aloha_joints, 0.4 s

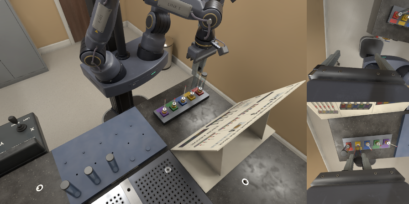R joints -53 44 -26 74 1 76 38, 463 47 191, 0 0 -100, -12 -99 0, 25. L joints -13 -10 -11 109 -22 83 5, 311 302 239, 0 0 -100, 0 -100 0, 110. Torso joints 495. Base. Camera 762 -464 664, -48 43 -77, 67 74 0
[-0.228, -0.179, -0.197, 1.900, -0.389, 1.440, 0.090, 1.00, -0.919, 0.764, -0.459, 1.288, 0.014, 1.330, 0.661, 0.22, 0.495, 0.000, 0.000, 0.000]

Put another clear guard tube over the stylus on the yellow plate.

[-0.228, -0.179, -0.197, 1.900, -0.389, 1.440, 0.090, 1.00, -0.901, 0.796, -0.450, 1.366, 0.019, 1.218, 0.657, 0.00, 0.495, 0.000, 0.000, 0.000]
